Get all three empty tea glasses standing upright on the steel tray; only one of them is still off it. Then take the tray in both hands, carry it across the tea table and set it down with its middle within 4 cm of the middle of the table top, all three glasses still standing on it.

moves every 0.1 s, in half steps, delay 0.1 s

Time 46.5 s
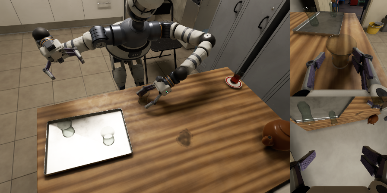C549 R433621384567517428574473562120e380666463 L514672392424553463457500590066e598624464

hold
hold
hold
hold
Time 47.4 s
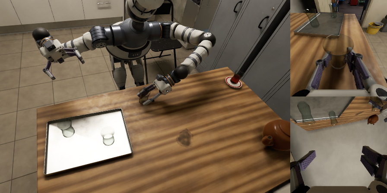C549 R433622384567517428574473562120e380666463 L514669392424553463457500590047e598622465

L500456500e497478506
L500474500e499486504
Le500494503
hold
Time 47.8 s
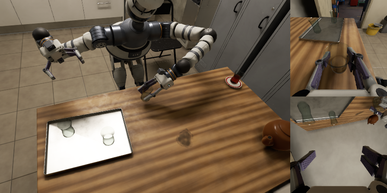C549 R433621384567517428574473562120e380666463 L514660392424553463457500590049e598617466

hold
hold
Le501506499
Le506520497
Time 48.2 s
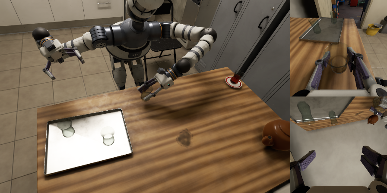C549 R433621384567517428574473562120e380666463 L514659392424553463457500590048e598617467

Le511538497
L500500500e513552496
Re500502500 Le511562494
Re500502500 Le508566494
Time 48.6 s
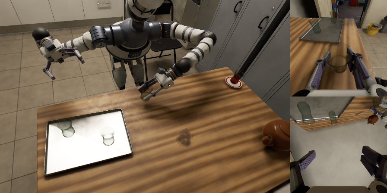C549 R433621384567517428574473562120e380666463 L514659392424553464457500590047e600623466

Le504566496
L496500496e496552490
L489498489499500499500e487526485
L471498478
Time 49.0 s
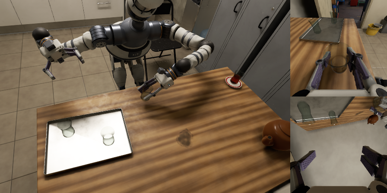C549 R433621384567517428574473562120e380666464 L514659392424553463457500590047e600635465

L454492464497496497500
L437494450497494497500
L423494441497490497500e427478448
L414492436499488499500e416480449
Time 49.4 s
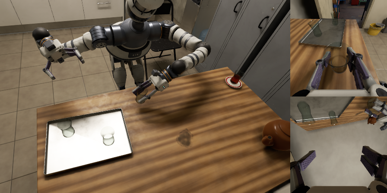C549 R433621384567517428574473562120e380666463 L506659385425554462456501590047e593634458

L410494434499486499500e406480450
L410496434497486497500e402484457
L409492436496486499500
L413494437496486499500
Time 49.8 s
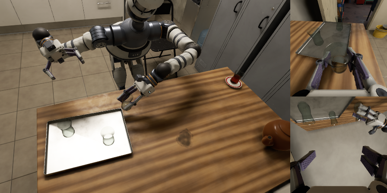C549 R433622384567517428574473562120e380666463 L489658373429555457449502586047e574631448

L417498441497486500500
L430510448497488500500
L443522458497490500500
L462534471
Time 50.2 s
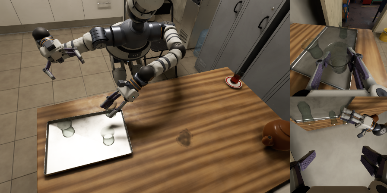C549 R433621384567517427574473562120e379666463 L472658362433555451443503582047e552630443

L479540482
L490536490499498499500e479528502
L496530496
L497518497
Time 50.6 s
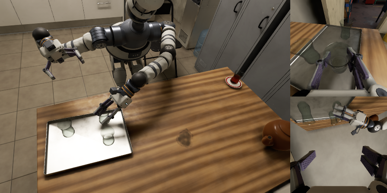C549 R433621384567517428574473562120e380666463 L467665357434555449441504580047e542635443

L499512499500500500529
L500504500
hold
hold
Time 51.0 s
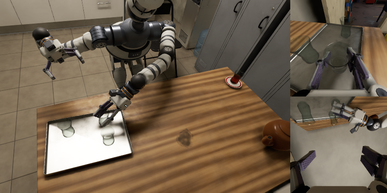C549 R433621384567517428574473562120e380666463 L467667357434555448440504580048e541637443

hold
hold
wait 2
R499502493501502496460 L503490503
R498506484504504490460 L510480507
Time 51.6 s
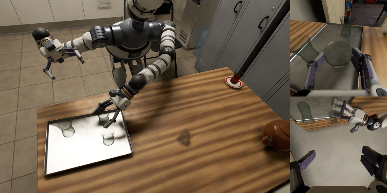C549 R433621384567517428574473562120e380666463 L467668357434555448440504580076e542637443

R498510467507506482460 L520462514
R500514455510508473500 L527448521
R497520438514510463460 L533434527499502501500
R495524425518514453460 L536430527499502504500
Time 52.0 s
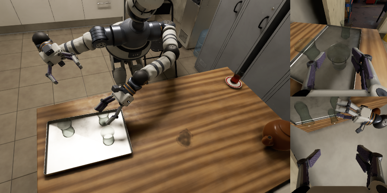C549 R433623378566512426572462558087e380667463 L470661360435555448440504580076e548632443

R495526417521514447460e500502497 L533440521499506513500e558488506
R493528415522514443460e503496483 L524458515497508520460e550518507
R492528414523514442460 L520478505495510528460
R492528417523514442471 L517490500492510534460
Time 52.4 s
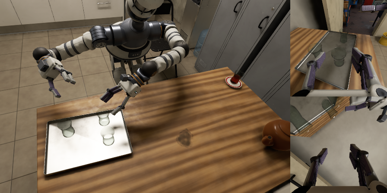C549 R432628363562501421558432545053e380666461 L476649364430549449442501581076e560628444

R491526421525512440500 L517496494488506538500
R489524425528512440500 L520500491488498538460
R488520432529510439500 L521500490489490537467
R487518439529510439500 L523500488490482535500
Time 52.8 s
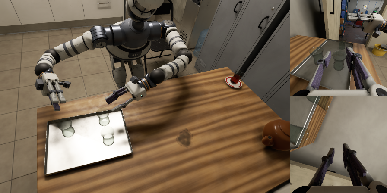C549 R430634345553491415524406525025e380660454 L480648363418525448445492583036e569644446

R484514448528510440500e486420478 L521502490493476530500
R484512456528510443500 L517504491495474526500
R487510465529508445500 L516502496497474520500
R483508469531508446500 L527504490502468516500
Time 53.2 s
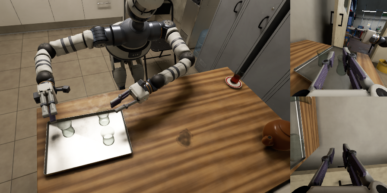C549 R427636336543488411486401507025e378646449 L484649361424506435435484574024e573636447

R483508478531510446500 L537506483506462508500
R483508483532510447500 L538510481507458504500e468430505
R481512487535510447500 L531510486511460500500e468448505
R482510493536508449500 L525514488516460496500e465454505
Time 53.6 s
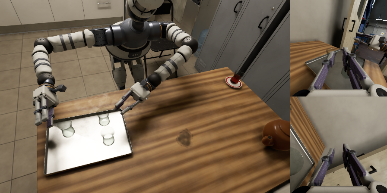C549 R425637332535492407455411491025e378641448 L489649359439504421422478558024e569621448

R483518495538508450500 L524516490518462493500
R483518495538510453500 L523512491521464490500e449448506
R484526490538510459500 L523512494523466488500e451450510
R486530489538508461500 L520514497527468487500e453458510
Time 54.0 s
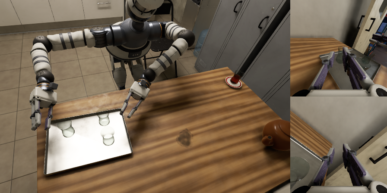C549 R421640330529505404428436475025e378639448 L495652357462515409409476534024e562612449

R487536485538508464500 L520514497528472486500e455466509
R490536485538508467500 L518514498530474484500e460474509
R491540483538510470500 L518516498531476486500e465486505
R490542485538510473500 L517514500532478484500e470498499
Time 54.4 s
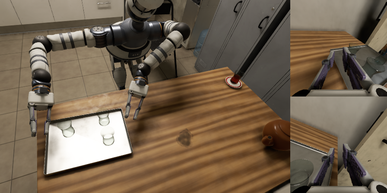C549 R418648327526525407412466466025e380637443 L501655356486536408402482508024e552605451

R490544482538510476500 L517512500534480486500e482512493
R491542483535510478500 L517516503535484484500e484524487
R493538485532510481500 L517516503535486487500
R494532489527510487500 L516514504531488488500
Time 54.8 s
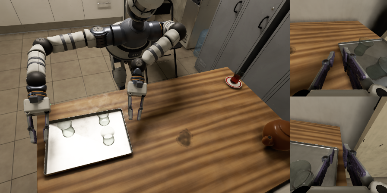C549 R416655324526541412407488466025e382637439 L504657356500555416401491494024e549607450

R496522493520508491500 L510508504524492490500
R496516496513506496500 L507506501517496491500
R497510497507502499500e506490491 L504504501510498496500e490508499
hold
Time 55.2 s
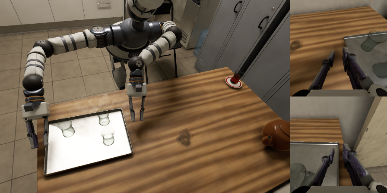C549 R416660322525551418404499470025e385637435 L506659356509568428401500487024e545610448

R500498500500500500500
hold
R500500500
R500500500
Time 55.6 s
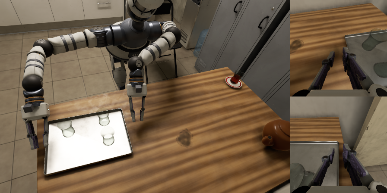C549 R415661322525552419404500471025e385635435 L506660357510569429401501487024e544611448

R500506500
R500514503
R499528504
R499536504
R499542504
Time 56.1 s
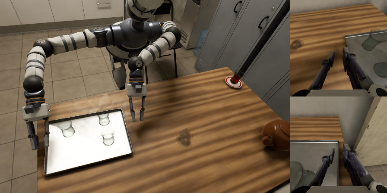C549 R415663323525552419404500471025e385636435 L506660357510569429401501487024e544611448

R500542503
R500534503
R499526501
R499516501
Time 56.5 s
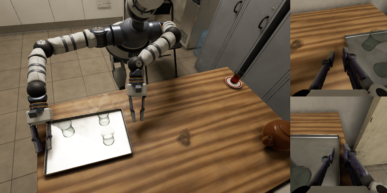C549 R415671323525552418404500471025e385637435 L506660357510569429401501487024e544611448

R500508500
hold
hold
hold
R500502500503500500475
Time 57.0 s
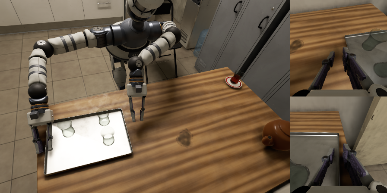C549 R415673323525552418404499471025e385637436 L506660357510569429401501487024e544611448

hold
hold
hold
hold
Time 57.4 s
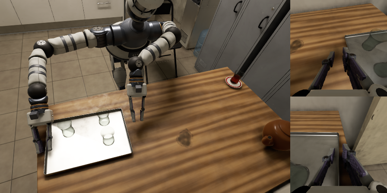C549 R415673323525553419404500471014e385637435 L506660357510569429401501487024e544611448

hold
hold
R506500503499502499500
R509500508499504499500
R516500518501508499500
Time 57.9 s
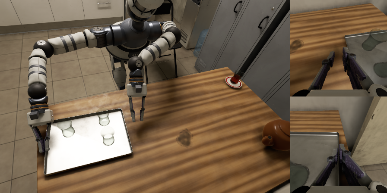C549 R415673323524553419404499471003e385637435 L506660357510569429401501487024e544611448

R521500524501510499500
R529500531501514499500
R530500532501514499500
R530500532501514499500
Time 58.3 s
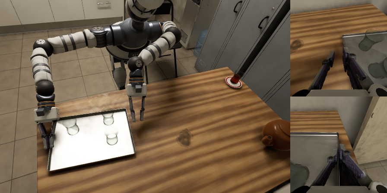C549 R420673329518553417402499479003e383638439 L506660356510569429401501487024e544611448

R526498528501510499500
R519498521501508499500
R511498511
R507498504499502499500
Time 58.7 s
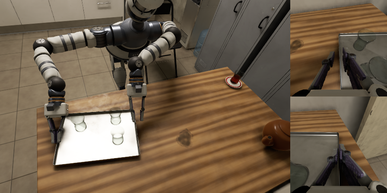C549 R424673333512553416401499485003e382638440 L506660357510569429401501487024e544611448

hold
hold
hold
L501506499
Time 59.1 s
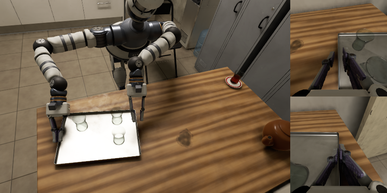C549 R425673334512553416401499486003e382638439 L506660357510569429401501487024e544611448

L501514499
L500526500500498500500
L501536501
L501544501
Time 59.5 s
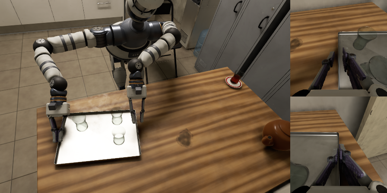C549 R425673334512553416401499486003e382638439 L506663356511569429401501486024e544612448

L501544501
L499536501
L500526500
L500516500
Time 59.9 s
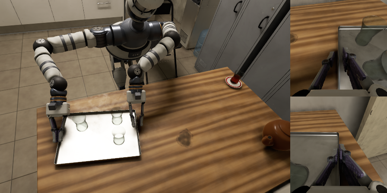C549 R425673334512553416401499486003e382638439 L507671356511569429401501486024e544615447

hold
hold
L499506501501500501500
L499506501501500501476
hold
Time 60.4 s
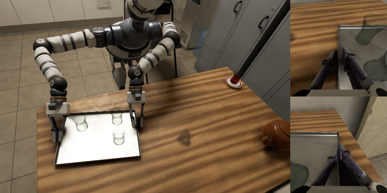C549 R425673334512553416401499486003e382638439 L507672356511569428401500485024e544616446

hold
hold
hold
hold
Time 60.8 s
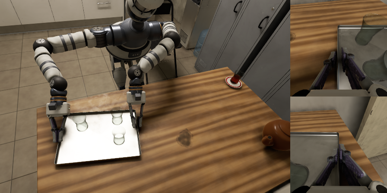C549 R425673334512553416401500486003e382638439 L506672356510569428401499486008e544616446

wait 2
L500502500
R500494500 L500496500
R500490500 L500490500
R500480500 L500478500
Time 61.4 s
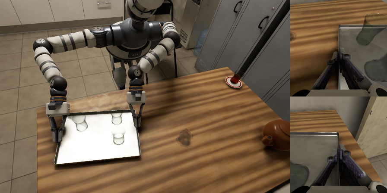C549 R425673334512553416401499486003e382638440 L507672356510569429401500485003e544616446

R501472501 L499470501
R501468501 L499466501
R501468501 L499468501
R500474500 L499476501
